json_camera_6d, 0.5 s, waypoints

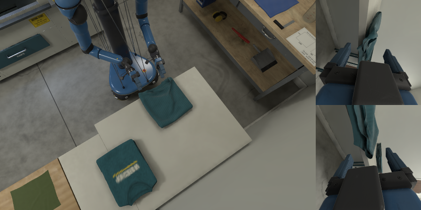R -137 -138 1320, 50 86 -9, 9 -16 -98, 94. L 41 -240 1351, 36 92 -11, 6 -14 -99, 94. Base. Camera 1243, 0 -30 -95
{"right": {"position": [-0.137, -0.138, 1.320], "rotation": [0.864, -0.479, 0.156, 0.092, -0.156, -0.984], "gripper": 0.094}, "left": {"position": [0.041, -0.240, 1.351], "rotation": [0.929, -0.353, 0.110, 0.064, -0.141, -0.988], "gripper": 0.094}, "base": [0.000, 0.000, 0.000]}

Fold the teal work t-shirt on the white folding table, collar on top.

{"right": {"position": [-0.105, -0.088, 1.301], "rotation": [0.855, -0.493, 0.161, 0.094, -0.157, -0.983], "gripper": 0.094}, "left": {"position": [0.066, -0.192, 1.332], "rotation": [0.887, -0.442, 0.136, 0.077, -0.148, -0.986], "gripper": 0.094}, "base": [0.000, 0.000, 0.000]}
